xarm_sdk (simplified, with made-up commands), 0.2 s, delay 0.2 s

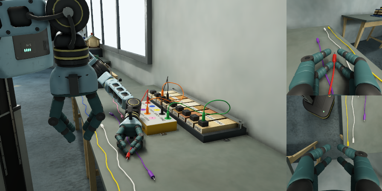R 442 -365 228, -4 8 -100, 91 42 0, 14, tips 19 -15 131, 19 15 131, -19 15 131, -19 -15 131. L 459 -52 27, 13 -94 -32, -99 -14 0, 14, tips 19 15 131, 19 -15 131, -19 -9 130, -19 9 130. Base. Camera 649 -774 419, -18 95 -27, 98 18 -2
right.set_servo_cartesian([441.7, -364.8, 228.1, -179.8, -5.1, 115.1])
right.set_gripper_position(106)
right.move_thumb(18.6, -15.3, 130.9)
right.move_index(18.6, 14.8, 131.2)
right.move_middle(-18.6, 15.3, 131.2)
right.move_ring(-18.6, -15.0, 131.0)
left.set_servo_cartesian([459.5, -51.9, 26.5, -179.7, -71.1, -82.4])
left.set_gripper_position(103)
left.move_thumb(18.6, 14.9, 131.5)
left.move_index(18.6, -14.9, 131.1)
left.move_middle(-18.6, -8.7, 130.0)
left.move_ring(-18.6, 8.9, 129.9)
base.move(0.0, 0.0, 0.0)

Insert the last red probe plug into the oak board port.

right.set_servo_cartesian([442.1, -364.9, 227.9, -179.8, -5.1, 115.1])
right.set_gripper_position(107)
right.move_thumb(18.6, -14.9, 131.6)
right.move_index(18.6, 15.0, 131.3)
right.move_middle(-18.6, 15.8, 131.1)
right.move_ring(-18.6, -15.6, 131.2)
left.set_servo_cartesian([459.2, -51.9, 34.8, -179.8, -71.0, -82.3])
left.move_thumb(18.6, 15.0, 131.5)
left.move_index(18.6, -15.4, 131.3)
left.move_middle(-20.6, 0.3, 126.7)
left.move_ring(-20.6, 0.0, 126.7)
base.move(0.0, 0.3, 0.0)
